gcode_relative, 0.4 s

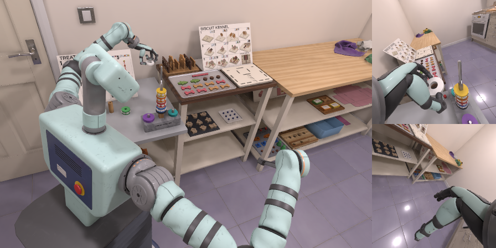R 430 -498 268, 0 0 -100, 100 0 0, 81, tips 13 -10 103, 18 89 104, 3 90 105. L 583 284 349, -12 -44 -89, -97 26 0, 25, tips 14 -14 90, 13 -66 91, 5 -37 56. Base. Camera -212 -526 942, 62 43 -65, 62 -78 8

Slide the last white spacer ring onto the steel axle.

T1 G91 G1 X0.1 Y-0.7 Z-0.3
T2 G91 G1 X9.2 Y-46.0 Z29.3 A0.0 B-0.1 C-8.8 S21.4
